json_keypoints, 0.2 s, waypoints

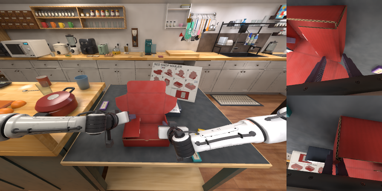R 541 -135 50, 82 0 -58, 0 100 0, 9. L 550 84 86, 69 -29 -66, 1 92 -39, 58. Base. Head 0 34. Camera 158 0 518, 83 0 -56, 0 -100 0
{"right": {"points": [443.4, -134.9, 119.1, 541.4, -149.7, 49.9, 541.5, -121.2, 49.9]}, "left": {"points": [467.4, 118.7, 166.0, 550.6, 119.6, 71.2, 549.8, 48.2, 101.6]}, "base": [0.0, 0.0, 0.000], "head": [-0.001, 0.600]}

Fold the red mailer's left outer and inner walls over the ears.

{"right": {"points": [444.1, -135.8, 116.9, 540.9, -146.2, 46.1, 541.0, -126.2, 46.0]}, "left": {"points": [464.8, 105.1, 162.5, 550.4, 114.3, 72.0, 549.6, 47.4, 91.2]}}
